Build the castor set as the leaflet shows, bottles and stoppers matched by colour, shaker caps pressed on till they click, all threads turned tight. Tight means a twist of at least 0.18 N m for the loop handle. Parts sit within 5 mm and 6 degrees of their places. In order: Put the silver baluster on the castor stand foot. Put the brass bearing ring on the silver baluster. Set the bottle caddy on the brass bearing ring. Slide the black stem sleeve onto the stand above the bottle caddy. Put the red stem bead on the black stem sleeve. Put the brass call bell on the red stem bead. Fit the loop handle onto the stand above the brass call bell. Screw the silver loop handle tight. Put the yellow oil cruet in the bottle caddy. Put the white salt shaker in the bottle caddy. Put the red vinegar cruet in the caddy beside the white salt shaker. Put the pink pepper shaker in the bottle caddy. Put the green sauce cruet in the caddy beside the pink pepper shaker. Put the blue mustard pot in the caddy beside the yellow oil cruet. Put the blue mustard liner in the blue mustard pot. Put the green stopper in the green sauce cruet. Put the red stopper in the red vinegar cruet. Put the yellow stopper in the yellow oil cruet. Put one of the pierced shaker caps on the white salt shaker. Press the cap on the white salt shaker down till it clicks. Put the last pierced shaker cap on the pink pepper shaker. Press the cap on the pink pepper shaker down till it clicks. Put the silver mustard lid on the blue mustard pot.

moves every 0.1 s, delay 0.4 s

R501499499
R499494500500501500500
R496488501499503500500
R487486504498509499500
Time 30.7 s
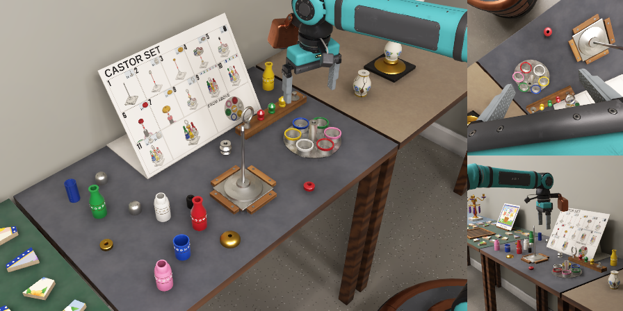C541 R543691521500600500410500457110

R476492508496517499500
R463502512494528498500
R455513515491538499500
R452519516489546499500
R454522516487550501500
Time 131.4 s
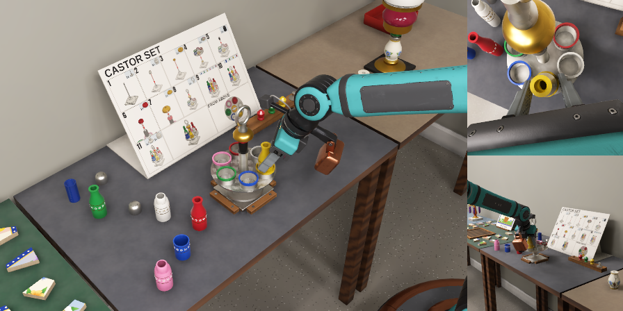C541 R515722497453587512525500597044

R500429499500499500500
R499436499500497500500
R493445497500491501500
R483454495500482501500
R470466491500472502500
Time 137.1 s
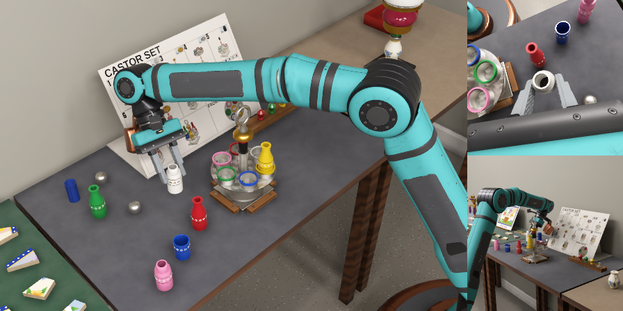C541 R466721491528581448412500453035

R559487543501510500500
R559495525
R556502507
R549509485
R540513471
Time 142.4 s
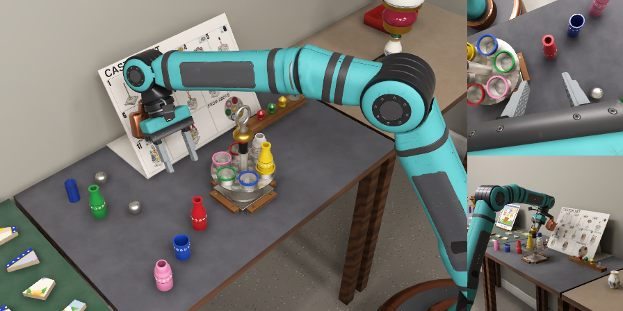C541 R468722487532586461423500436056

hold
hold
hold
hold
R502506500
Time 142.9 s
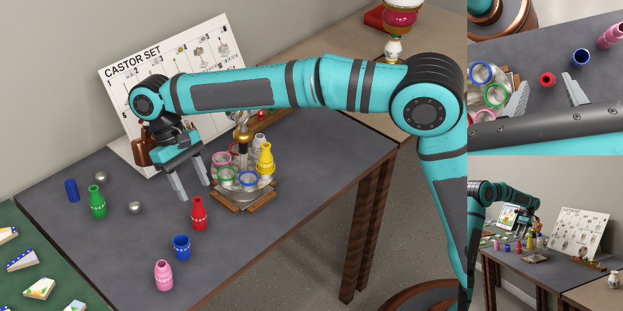C541 R477723472534588466430500429056

R502515500
R501528500
R501534500
R501536500
R501532500500500500500
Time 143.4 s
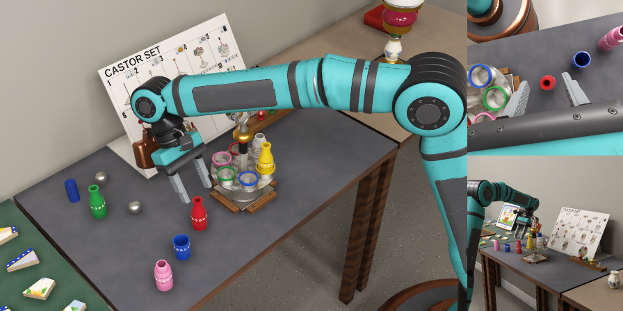C541 R477725472534588466430500429056

R501524499
R501516499
hold
R502502500500500500493
R501499500
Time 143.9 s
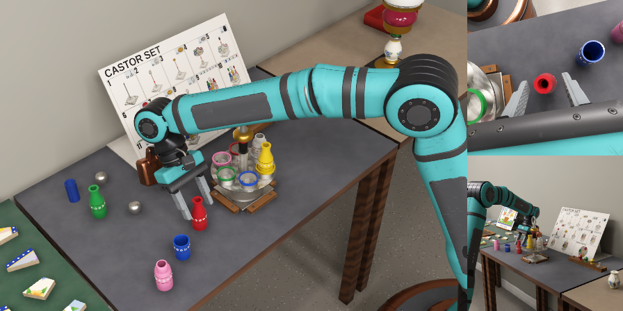C541 R477740472535587466430500429056

R501499500500500500493
hold
R501498500500500500493
hold
R501498500500500500493
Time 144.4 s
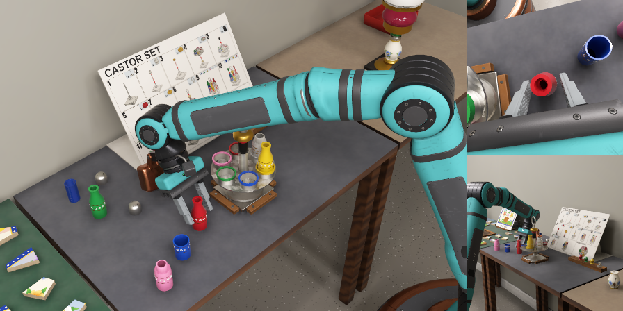C541 R477742472535587466430500429042

hold
R501497500
R499490502
R496480505
R493466513
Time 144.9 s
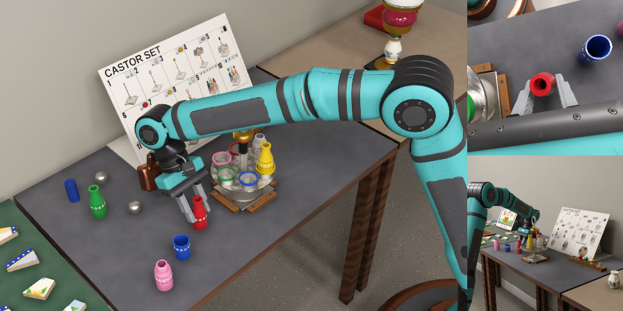C541 R477742472535587465430500429036

R492454523
R497446535
R505445543
R517450550
R528459554
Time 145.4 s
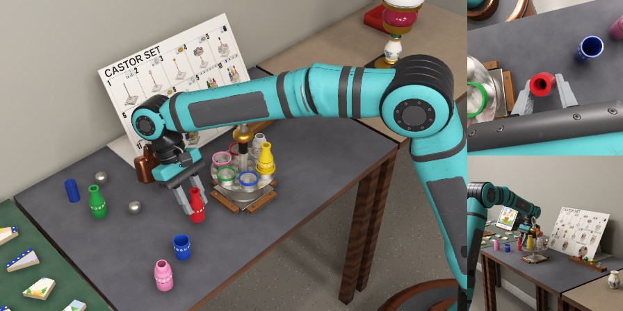C541 R475733476535587466430500429035

R538471555
R543482554
R543493548
R538501540
R528506528
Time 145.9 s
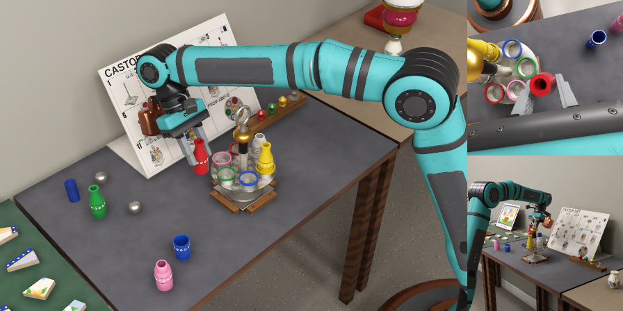C541 R482713497534587465429500429035

R518509519
R509507509
hold
hold
hold
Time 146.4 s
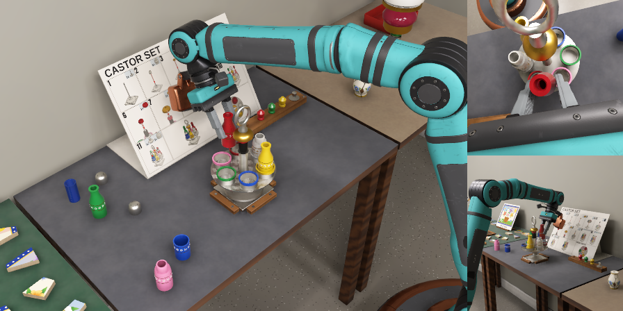C541 R496713513535587465429500429035

R508500500
R514502500501500501500
R515504500
R509505500
R503506499
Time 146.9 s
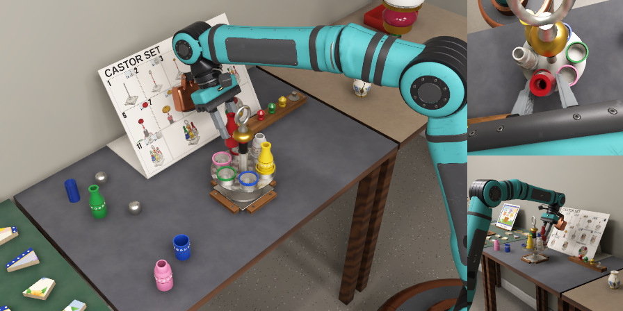C541 R497715514535587466430500429035

R501507500
R501510499
R501512500
R501513499
R501510500
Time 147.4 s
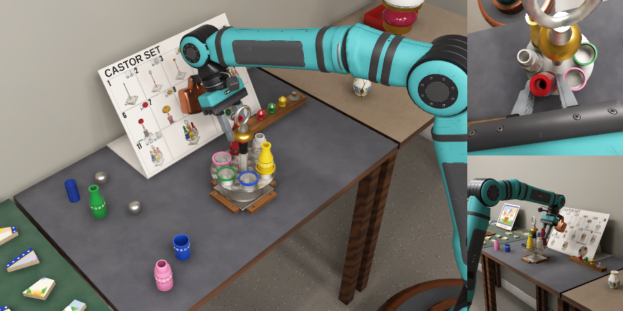C541 R501718514534588466430500429035

R501506499
hold
hold
hold
R501499500500500500510
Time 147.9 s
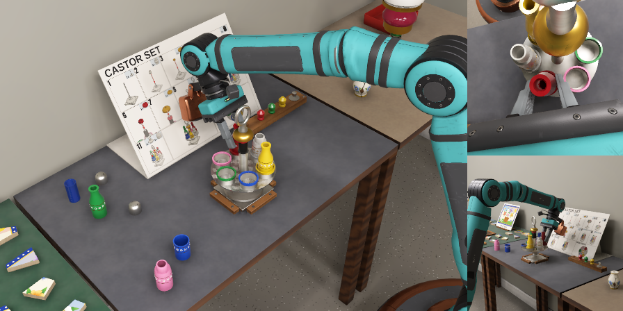C541 R501723514534588466430500429035

R501499500500500500509
hold
hold
R502496499
R502487499
R501475499
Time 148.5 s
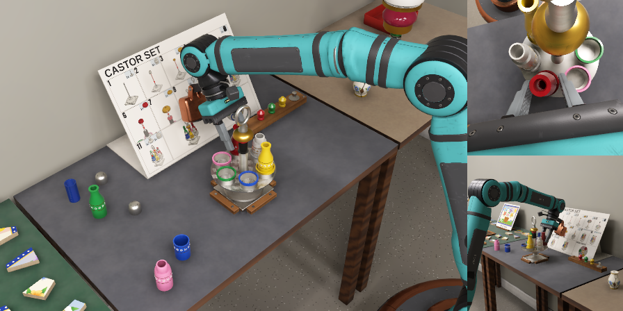C541 R501723514534588466430500429044

R501460500
R501451500
R501452501
R499461500
R490477493
R480491482500498500500
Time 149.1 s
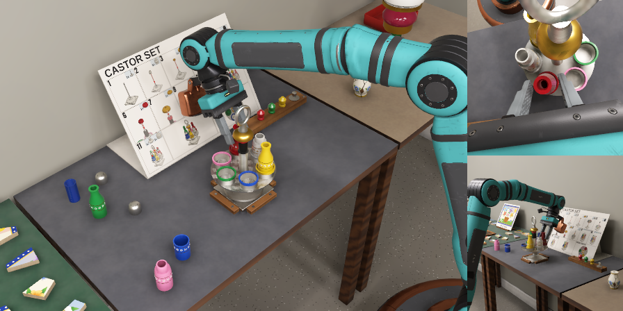C541 R501715514534588466430500429044

R467505466500496500500
R459513454500495500511
R455519445500493500500
R454521441499492500500
R456523439499491500500
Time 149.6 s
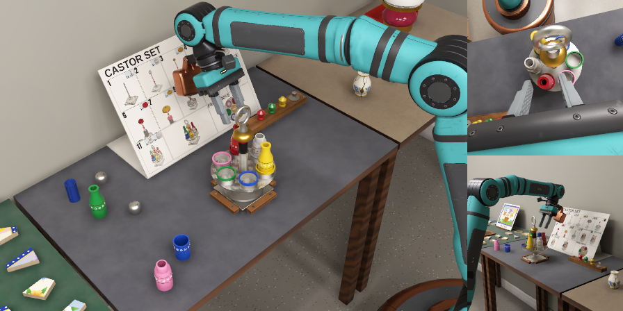C541 R496702511535588467430500428044

R458523437499491500500
R461524435500491500500
R464523434500491501500
R468523432500491501500
R472521430500491501500
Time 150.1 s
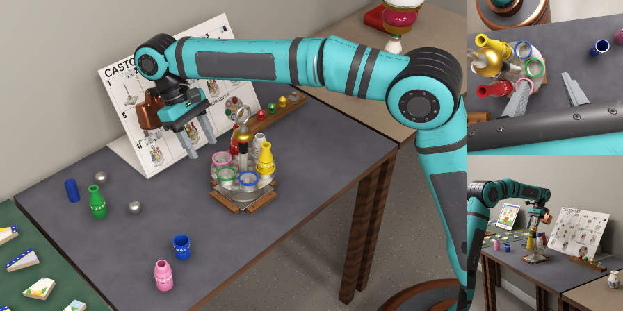C541 R477711488539587471439501421055

R478520427500491500500
R484517426499492500500
R494513432499494500500
R502509441499496501500
R507504456
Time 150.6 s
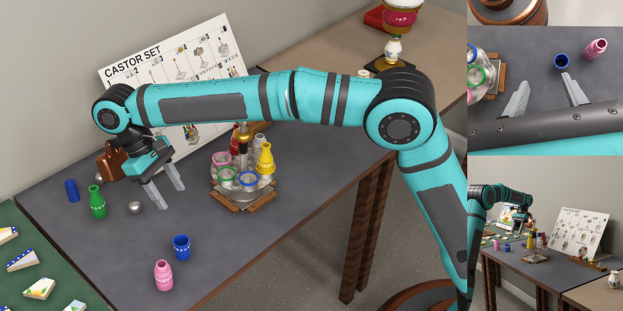C541 R461722459542588477451501413055

R508501469
R506499484
R503499493500500500500
hold
hold
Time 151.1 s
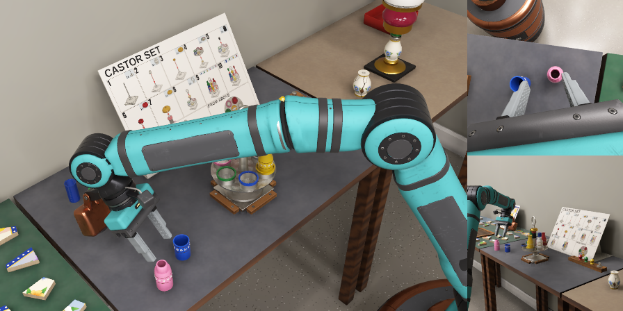C541 R459727433544588480458500409055

R501509500
R501519500
R501531500
R501534500
R501529500
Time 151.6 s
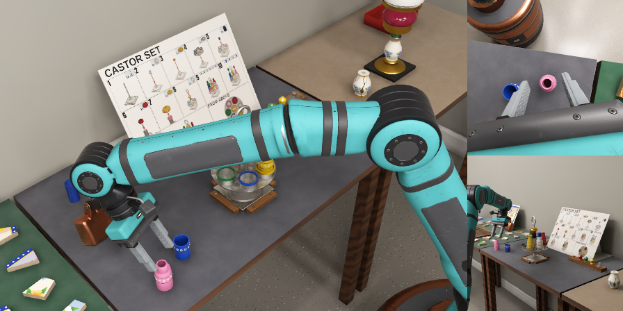C541 R460727430544587480458500409055

R501521500
R501510499
R501504499500500501493
hold
R501499500500500500493
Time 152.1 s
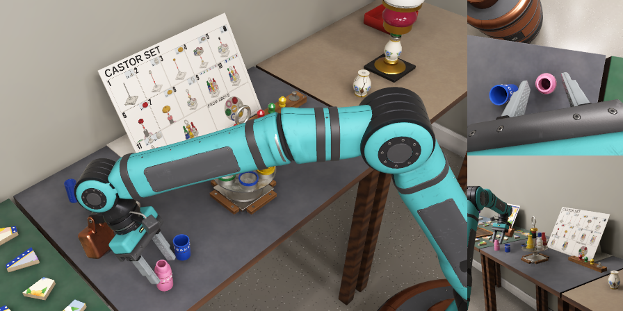C541 R460740431544587480458500409055

hold
R501498500500500500493
hold
R501498500500500500493
R501498500500500500500
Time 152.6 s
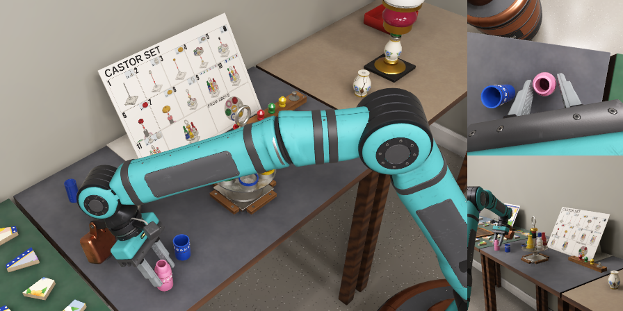C541 R460742430544588480458500409041

R501497499
R500490496
R500481495
R501471501500499500500
R505465512500497500500
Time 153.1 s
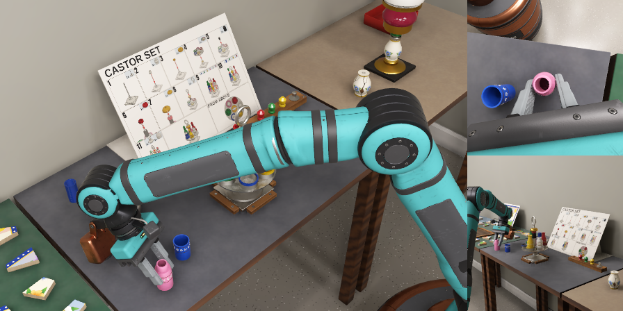C541 R460742431544587480458500409035

R512462531500495500500
R519463548500493500500
R524466561500492500500
R526470567500490500500
R527475569500489500500
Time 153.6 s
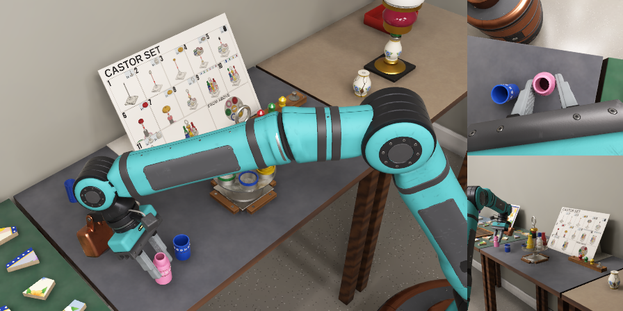C541 R460733432544587481460500408035

R527477571501488500500
R528480572501488500500
R528482572501489500500
R528486572501490500500
R527489571501491500500
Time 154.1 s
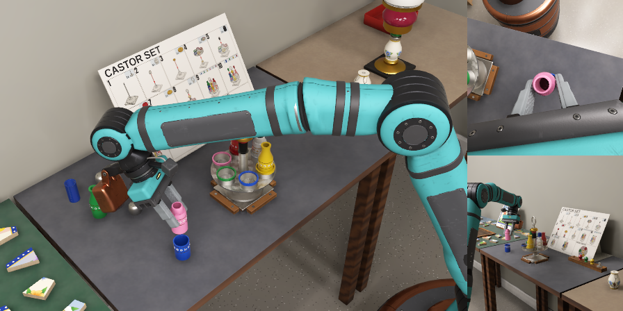C541 R470720458546588486472499404035

R525493565501492499500
R522496556500493499500
R516500541
R511503528
R506503515
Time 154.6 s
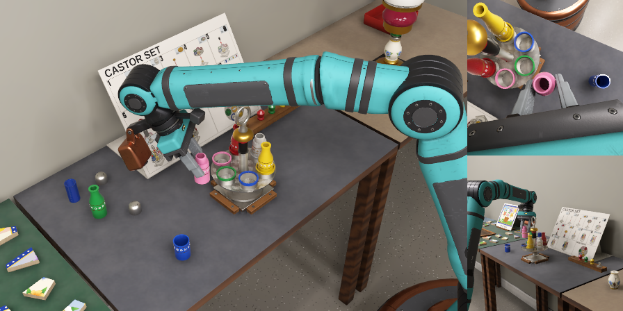C541 R483714492548588494488500401035

hold
R502499501
hold
hold
hold
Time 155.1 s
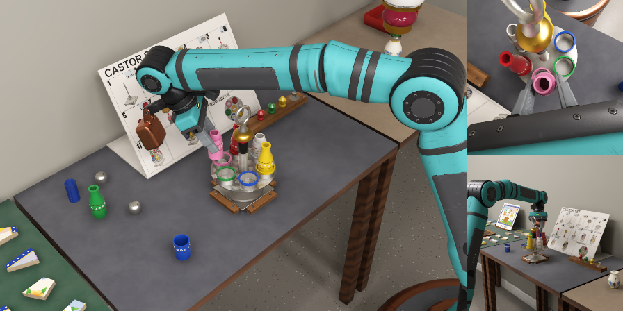C541 R487715504549587495492500400035

R506500502501500501500
R511502504
R511504504
R507505503
R502506501
R501507500
R501510499
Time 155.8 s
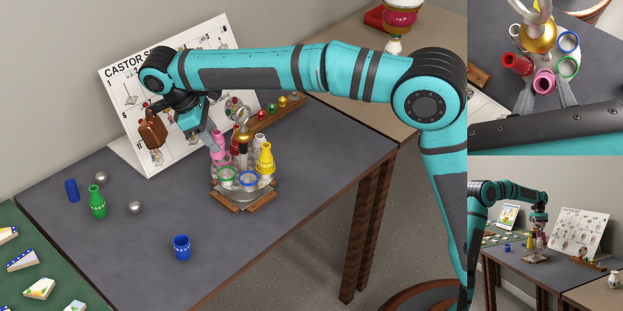C541 R490715505548588496492500400035

R501513499
R501513500
R501510500
R501505500
hold
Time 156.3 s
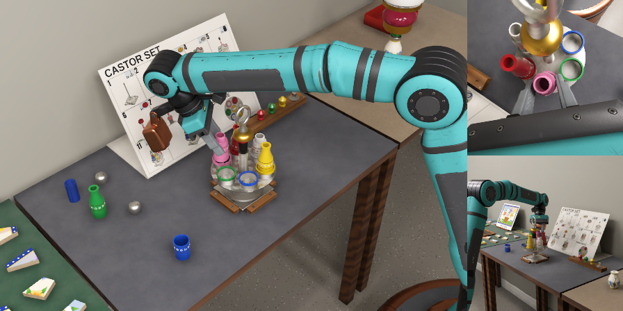C541 R490719506548588496492501400035

hold
hold
R501498499500500500510
R501498499500500500509
hold
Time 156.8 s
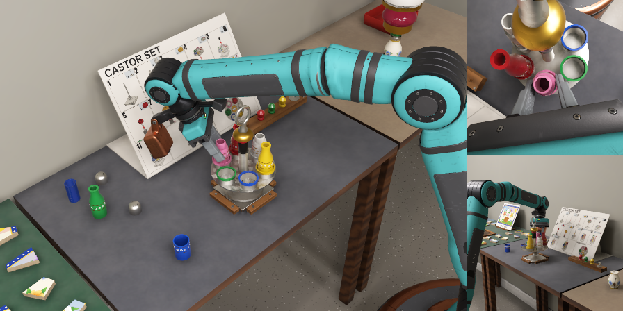C541 R490723506548588496492500400035

hold
R501497500
R501488500
R502476500
R502462499
R501454499
R496459498500499500500
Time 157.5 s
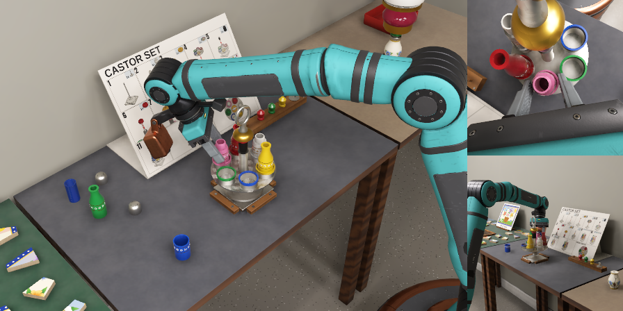C541 R490723506548588496492500400044

R488471496500497500500
R473487492500491499500
R458500487500482498512
R443509482500469497500
R434516479501459497500
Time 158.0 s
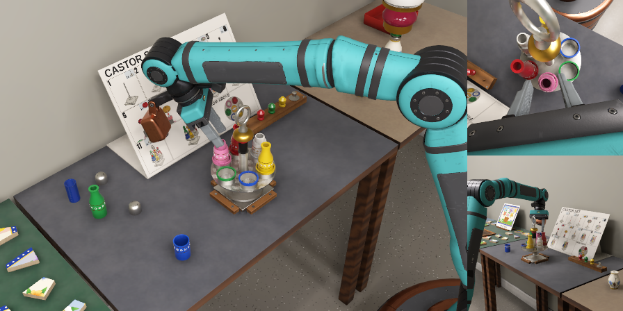C541 R490707505548588497492500400044

R429518478502450496500
R428520478503446496500
R428520478503443496500
R428520478503443497500
R428519479503446498500
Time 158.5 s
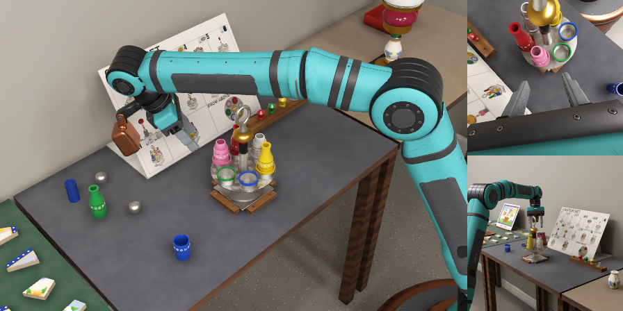C541 R465710498548586520538500407056

R430517480504451499500
R437514482503460500500
R446509484502470501500
R459505488501482501500
R472503491501491501500
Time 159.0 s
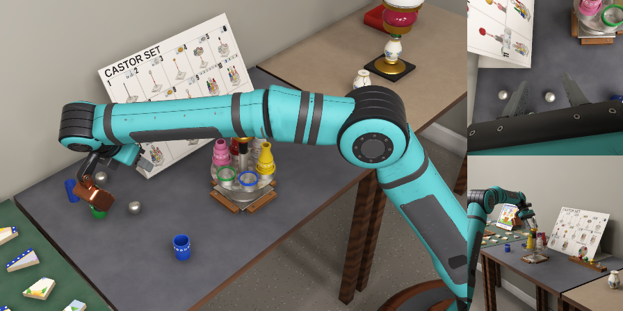C541 R436719490525582551590499457056

R485500495
hold
hold
hold
R501498500
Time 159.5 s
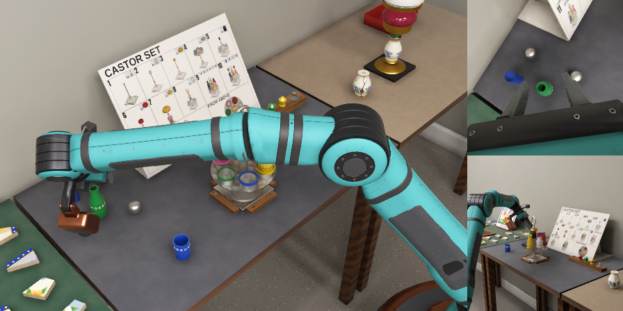C541 R416723484506581559600500491056

R501500500
R501507500500499500500
R501516500
R500527500
R500534500
R501536500
